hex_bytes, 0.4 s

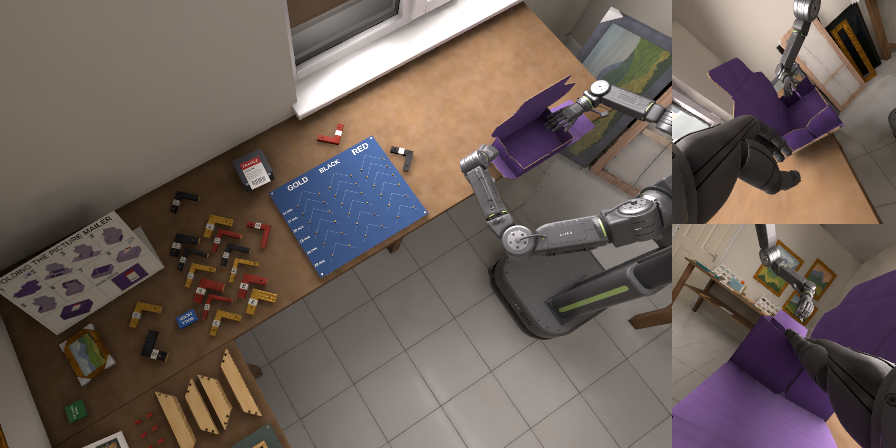R 869 1667 955, -39 85 -35, -77 -51 -39, 24, tips 47 87 63, 22 118 84, 4 129 85, -15 122 81, -33 105 70. L 527 1535 751, 11 99 12, -69 16 -71, 20, tips 13 -23 105, 17 -55 105, 3 -56 105, -10 -56 103, -23 -58 92. Base. Camera 2444, -1 95 32, 100 1 0

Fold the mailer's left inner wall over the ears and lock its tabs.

800800800800800800B0D7F480280A8008008008008008008008008007F98077EE83D7129CF84C81F8A9A6D8018348008007CC8008007CE80D7F47CD8008007CF800801803803
